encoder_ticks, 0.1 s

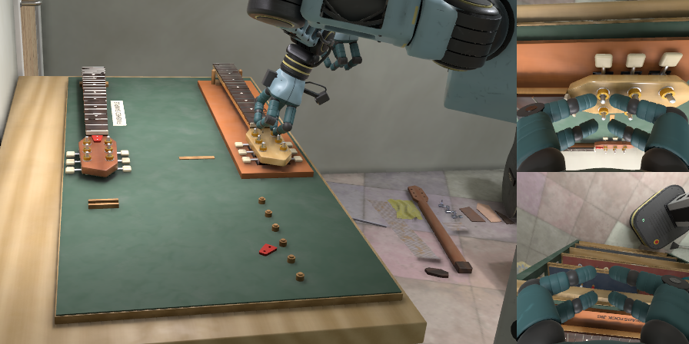R joints 113 55 -123 104 -81 74 82, 474 -265 102, 0 0 -100, -78 63 0, 13, tips 19 -15 109, 19 15 109, -19 14 109, -19 -14 109. L joints 100 25 -116 110 -108 80 -142, 460 110 57, 29 24 -93, -65 76 0, 13, tips 19 15 109, 19 -14 109, -19 -13 108, -19 14 108. Torso joints 722. Base. Camera -195 1331 574, 44 -81 -40, -86 -50 7
3334,2673,649,3229,1131,2886,2987,13,19,-15,109,19,15,109,-19,14,109,-19,-14,109,3181,2337,734,3295,824,2955,433,13,19,15,109,19,-14,109,-19,-13,108,-19,14,108,722,0,0,2048

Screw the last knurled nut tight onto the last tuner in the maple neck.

3333,2673,649,3229,1132,2886,2986,13,19,-15,110,19,14,109,-19,14,109,-19,-14,109,3150,2294,770,3205,921,3051,688,13,19,15,109,19,-14,109,-19,-14,109,-19,14,109,722,0,0,2048
